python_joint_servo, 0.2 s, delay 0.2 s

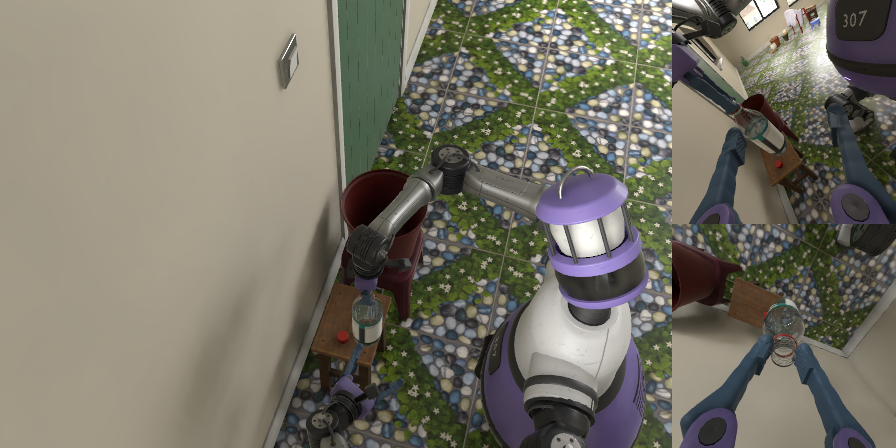R joints 85 18 -78 91 -95 101 -115, 484 -49 784, 0 0 -100, -14 99 0, 27. L joints 103 53 -125 104 -4 54 -123, 411 125 785, -27 -90 -33, -90 36 -24, 100. Torso joints 20. Camera 273 665 2177, 20 -52 -83, -95 -31 -4
right.servo_j([1.487, 0.312, -1.354, 1.592, -1.650, 1.763, -2.013])
right.gripper.move(0.027)
left.servo_j([1.791, 0.929, -2.177, 1.810, -0.074, 0.950, -2.144])
left.gripper.move(0.100)
torso.move(0.020)

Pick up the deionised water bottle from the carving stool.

right.servo_j([1.526, 0.187, -1.408, 1.639, -1.605, 1.727, -1.849])
right.gripper.move(0.000)
left.servo_j([1.509, 0.991, -2.127, 1.707, 0.130, 0.988, -2.320])
torso.move(0.021)
